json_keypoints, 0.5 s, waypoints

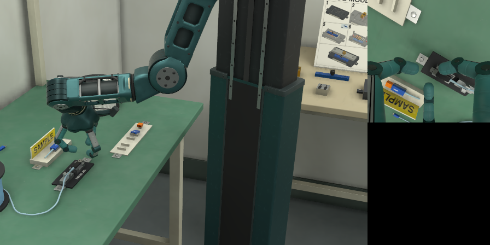R 221 -321 846, -14 -9 -99, 93 33 -17, 36, tips 0 -26 137, 23 13 136, -23 13 137. Base. Camera 1117 744 1618, -70 -56 -45, -63 77 2
{"arm": {"points": [238.5, -309.9, 964.5, 195.0, -330.0, 850.9, 247.3, -311.4, 841.5], "thumb": [0.0, -26.5, 136.7], "index": [22.9, 13.2, 136.5], "middle": [-22.9, 13.2, 136.6]}, "base": [0.0, 0.0, 0.000]}

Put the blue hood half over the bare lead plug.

{"arm": {"points": [94.0, -329.6, 966.5, 78.6, -321.3, 844.4, 133.9, -331.8, 849.8], "thumb": [0.0, -26.7, 136.7], "index": [22.8, 13.9, 136.4], "middle": [-23.3, 13.2, 136.5]}, "base": [0.2, 0.0, 0.000]}
